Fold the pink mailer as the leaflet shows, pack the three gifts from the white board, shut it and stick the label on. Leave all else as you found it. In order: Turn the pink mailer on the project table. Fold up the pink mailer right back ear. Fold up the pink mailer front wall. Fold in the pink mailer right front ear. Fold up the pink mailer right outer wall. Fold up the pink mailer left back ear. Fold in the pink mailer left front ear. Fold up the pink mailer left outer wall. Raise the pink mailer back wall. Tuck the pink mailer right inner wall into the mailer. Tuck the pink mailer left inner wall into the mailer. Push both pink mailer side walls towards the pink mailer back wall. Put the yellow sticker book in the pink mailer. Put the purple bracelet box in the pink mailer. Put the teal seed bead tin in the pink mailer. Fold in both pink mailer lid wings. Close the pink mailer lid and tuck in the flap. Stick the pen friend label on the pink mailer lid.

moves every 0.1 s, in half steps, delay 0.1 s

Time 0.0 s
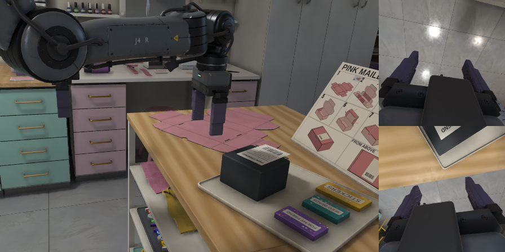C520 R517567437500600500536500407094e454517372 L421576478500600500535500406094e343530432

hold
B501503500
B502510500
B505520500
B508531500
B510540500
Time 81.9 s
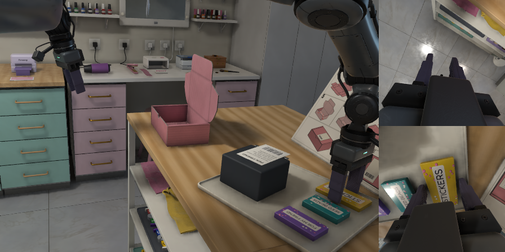C520 R600602428500600500579500562069e555493384 L418573522521597513564496423037e332489514

hold
R500500500500500500497
hold
R500500500500500500497
hold
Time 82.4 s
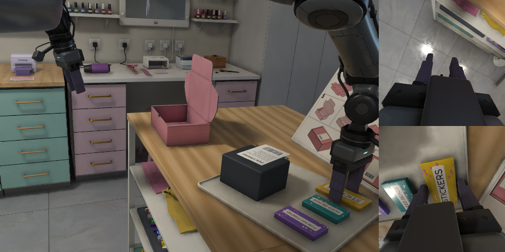C520 R600602428500600500579500562060e555493384 L418573522521597513564496423037e332489514

R500500500500500500497
hold
R500500500500500500497
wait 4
R500446500500502500500
R497394503500506500500
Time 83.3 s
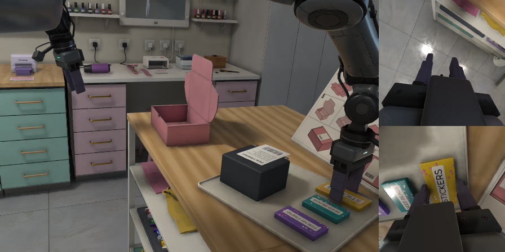C520 R599601428500600500579500561057e555493384 L418573522521597513564496423037e332489514

R486380508500506500500
R461394516500506500500
R427428531501506502500
R402462544501506502500
R389484551498506501500e501492502
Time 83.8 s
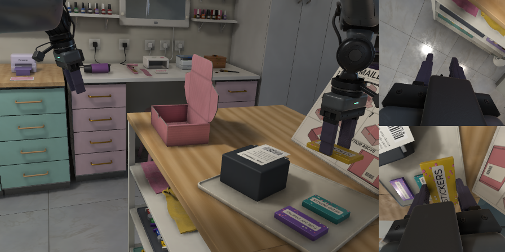C520 R588575433500600500582500557057e556483372 L418573522521597513564496423037e332489514

R387496550498506501500e502496516
R387500550501506502500
R387502550501506502500
R387500550500504500500
R387498552500504500500e502506555
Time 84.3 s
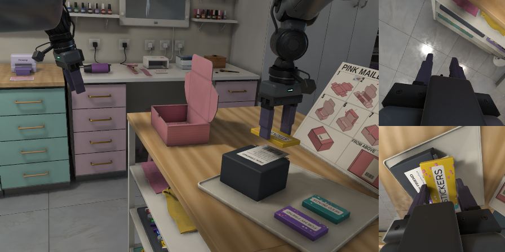C520 R556574447500600500586500552057e556483377 L418573522521597513564496423037e332489514

R389500549501506502500e501490568
R389500551501506502500e498480579
R392500553501506502500e492474595
R393500559500506500500e484478599
R405500572500506500500e472480615
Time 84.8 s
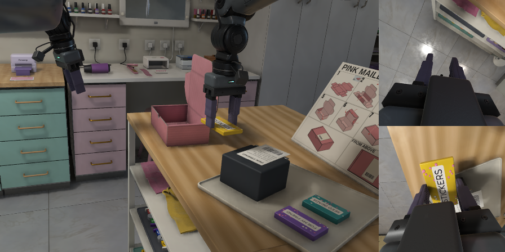C520 R525574462500600500588500547057e555481397 L418573522521597513564496423037e332489514

R422502588501506502500e463482619
R442502604501506502500e454492611
R454504611500506500500
R462504617500506500500
R465504619500506500500e426492598 Le500500500
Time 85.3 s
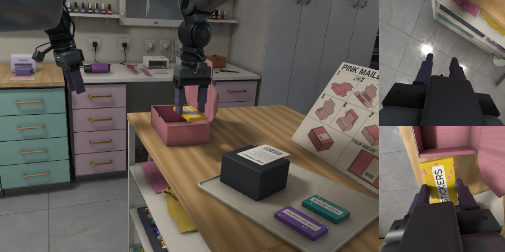C520 R507575489500600500591500542057e544478429 L418573522521597513564496423037e332489514

R466506616500506500500e415488594
R468512616502506499500e410508585
R472540600502506499500e409532571
R479570580
R490598550502504499500
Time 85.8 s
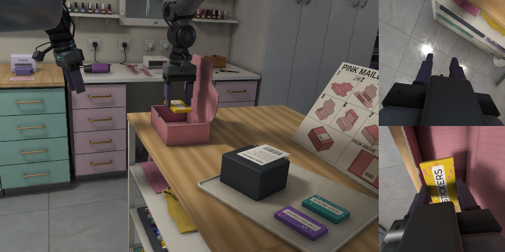C520 R498581519500600499593500537057e520480454 L418573522521597513564496423037e332489514

R499608521502506499500
R504578501
R503540497
R504520501
R502516499500500500514
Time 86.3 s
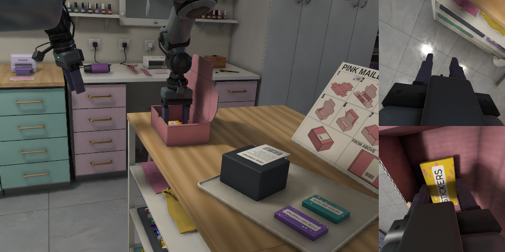C520 R497601524500600500594500534057e504496459 L418573522521597513564496423037e332488514

R501512498
R501504498
hold
R502496499
R500476500
